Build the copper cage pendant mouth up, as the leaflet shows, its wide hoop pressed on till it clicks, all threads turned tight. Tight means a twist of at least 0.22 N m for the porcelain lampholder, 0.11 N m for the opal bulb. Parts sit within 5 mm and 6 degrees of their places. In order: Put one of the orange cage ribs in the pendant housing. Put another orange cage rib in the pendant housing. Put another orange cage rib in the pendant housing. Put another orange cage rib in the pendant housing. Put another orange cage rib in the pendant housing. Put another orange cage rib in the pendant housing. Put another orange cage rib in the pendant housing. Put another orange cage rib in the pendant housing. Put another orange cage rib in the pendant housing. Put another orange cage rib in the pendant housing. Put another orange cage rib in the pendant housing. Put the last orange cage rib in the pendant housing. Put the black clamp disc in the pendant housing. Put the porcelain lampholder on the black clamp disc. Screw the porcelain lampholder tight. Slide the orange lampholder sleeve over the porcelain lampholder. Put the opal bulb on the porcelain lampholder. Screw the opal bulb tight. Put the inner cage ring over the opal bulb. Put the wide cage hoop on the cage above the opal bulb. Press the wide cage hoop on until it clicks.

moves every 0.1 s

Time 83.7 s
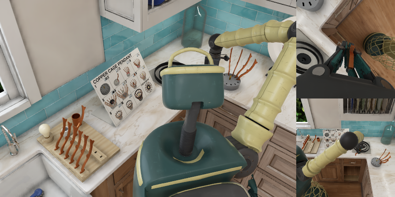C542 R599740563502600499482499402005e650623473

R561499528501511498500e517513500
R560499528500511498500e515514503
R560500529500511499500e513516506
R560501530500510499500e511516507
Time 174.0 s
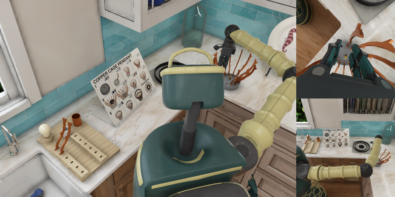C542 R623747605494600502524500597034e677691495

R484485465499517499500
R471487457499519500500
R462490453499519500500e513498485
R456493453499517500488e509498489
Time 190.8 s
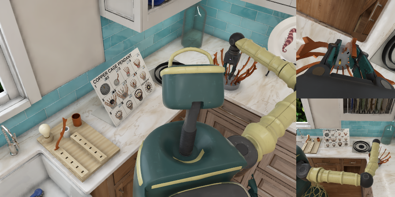C542 R628753588497600496417499556034e688700485

R506478522500508499500
R498474522500512500500e485493516
R487474517500515500500
R471477507501520499500
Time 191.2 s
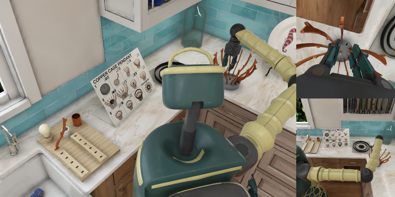C542 R628742598496600496428500569034e681696491

R458478496501524499500
R448482482500526499500e493492505
R447486475500524499500e495495504
R466493482500515500500e498500502
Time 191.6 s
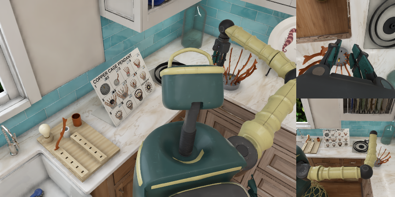C542 R608735592496600498458500591034e678692494

R488498493e499507503
Re500513503
R500501500500500500500e501512501
R488498493500504500488
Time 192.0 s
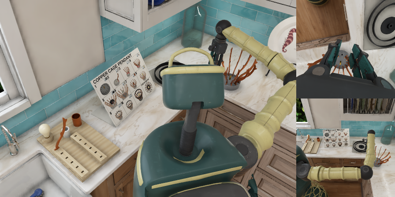C542 R605734590496600498462500593034e678696495

R466495477500513500500
R449494466500520499500
R443496461500522499500e493494506
R444497461500522500500e492496507
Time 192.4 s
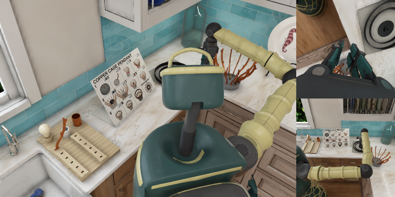C542 R587733577497600500487499599022e676694496

R446499461500521500500e489494509
R446499461499520500500e486492511
R444499460499520500500e481489514
R444500460499520500500e480491515
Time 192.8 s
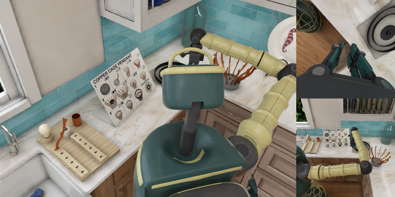C542 R564732560497600501518499598022e670690501

R444501460500519500500e476490517
R444501460500519500500e471488519
R444501460499519501500e469487519
R445501459499519501500e464488520
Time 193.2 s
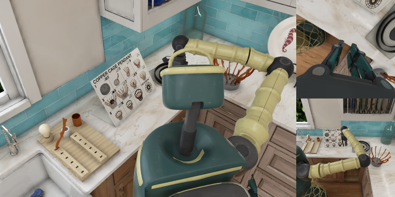C542 R541733542498600502545499589022e658685508

R445502459499519500500e461486520
R445502460499519500500e457485520
R445502460499519500500e454484519
R445502460500519500500e450484518
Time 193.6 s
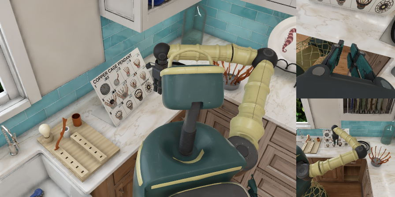C542 R521734526499600502566500575022e639678516

R445503460500519500500e447484516
R445503460500519501500e444483513
R445503460499519501500e442484511
R445502461499519501500e439485508
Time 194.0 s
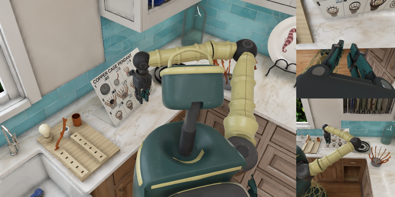C542 R495735506500600502586499551022e614671522

R444503461500519501500e437485505
R444503461500518501500e436487502
R444503461499518501500e435487498
R443504462499519501500e434487494
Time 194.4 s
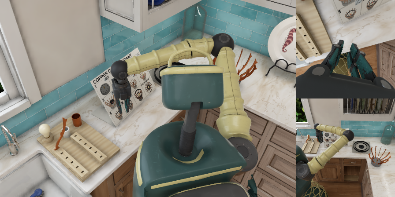C542 R471737489500600501597500525022e586664522

R443504463500520501500e434487490
R443504463500520501500e434490487
R442504464500519501500e435492484
R441505466500520501500e436493480
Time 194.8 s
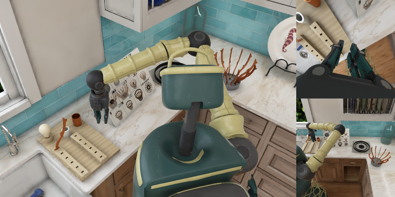C542 R448739472501600501600499496022e557660516

R441506467500520501500e437496477
R440506469500520501500e439498475
R438507472500521502500e440501472
R438509478500522502500e444504471
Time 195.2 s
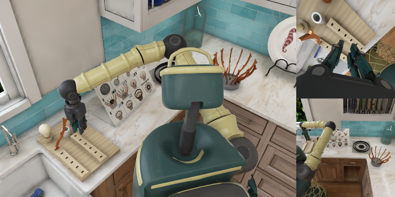C542 R422741458501600500594499465022e530659504

R441510488500521501500e449508472
R448510499500519501500e459510477
R459510508500515502500e470511484
R471509512501511502500e481510490
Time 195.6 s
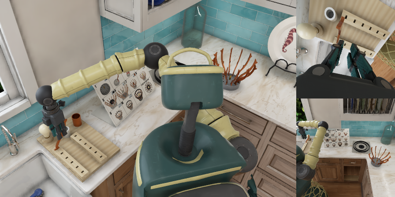C542 R402746455501600500582499443022e512663494

R482506512501507502500
R490503508500504501500
R496501505
R499500502
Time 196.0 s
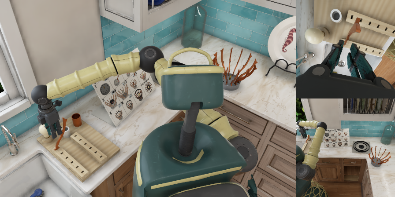C542 R395748459500600499576499435022e508665492

hold
hold
hold
R500500501
R501501501
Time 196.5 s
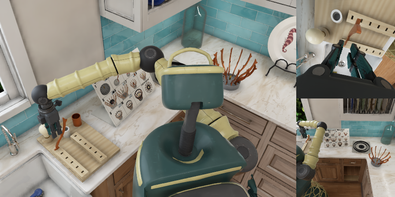C542 R395748459500600500576500435022e508665492

R501501501
hold
hold
hold
R503502502
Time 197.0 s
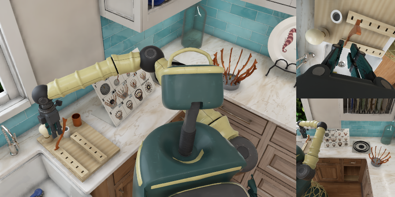C542 R395748459500600500576500435022e508665492

R506505506500500501500
R510509511
R513511514e512505512
R511510511
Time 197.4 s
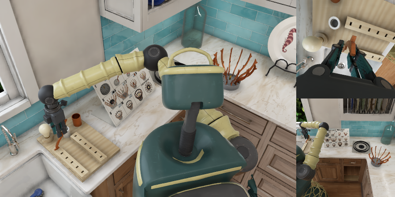C542 R400752464499600500576501435022e512666496

R507507508
R503503503
hold
R500500500500500500478
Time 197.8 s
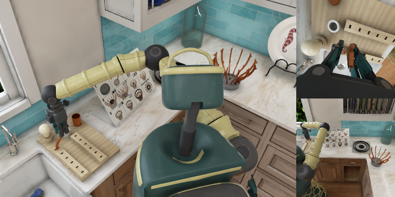C542 R401754466499600500576500435022e514667497

R501500500
hold
hold
hold
hold
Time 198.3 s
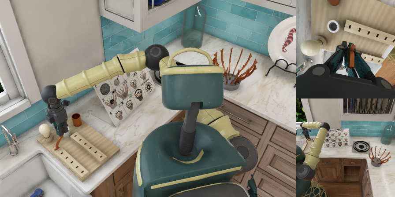C542 R401754466499600500576501435005e514667498

R500493500
R500486500
R500477500e503492499
R500472499e504490498
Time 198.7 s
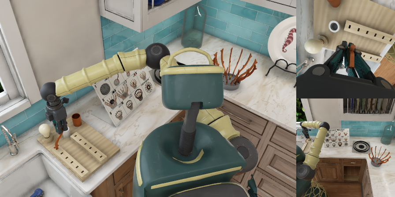C542 R401748466499600500576501435005e515664497

R500475500e503490497
R500484500e502494498
R500492500
hold
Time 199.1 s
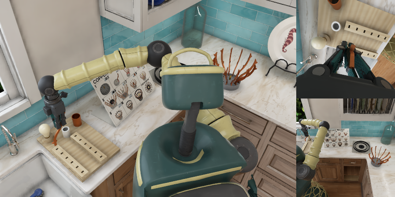C542 R401741466499600500576501435005e516661496

R500500500
hold
R501500500
R505499503500498500500
R512499507500496500500
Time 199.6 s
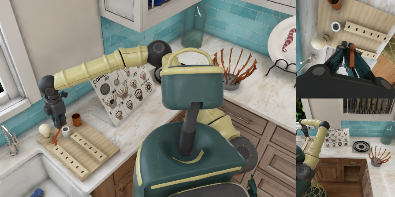C542 R402741466499600500577501436005e517661497

R523499513500492500500e521499514
R533498518500488500500e531501521
R544498525499485499500e542501525
R552498530499482499500e550501527
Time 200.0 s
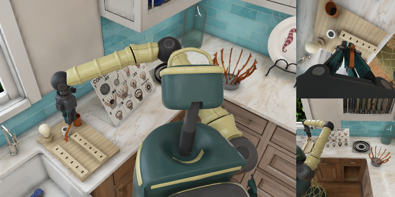C542 R415740474499600500586501449005e530660505

R555498532500480499500e555504527
R556498532500480499500e556504524
R556500532500480499500e558506521
R556499533500480499500e559507518
